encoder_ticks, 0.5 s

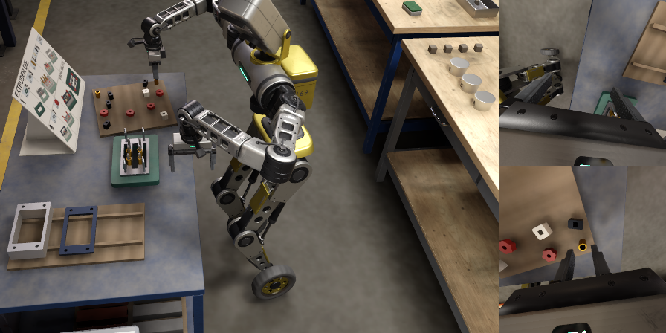R joints 92 92 -99 115 -93 84 -149, 330 -427 67, -1 0 -100, -15 -99 0, 31. L joints 113 62 -101 122 104 -93 136, 360 242 181, 0 0 -100, 98 -21 0, 110. Torso joints 408. Base. Camera 646 1340 1320, -28 -65 -71, -94 34 6
3089,3093,926,3352,991,3002,357,31,3337,2759,903,3432,3235,990,3600,110,408,0,0,2048

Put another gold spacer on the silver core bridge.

3033,3079,893,3341,952,2918,361,31,3332,2761,900,3435,3228,996,3600,110,412,0,0,2048
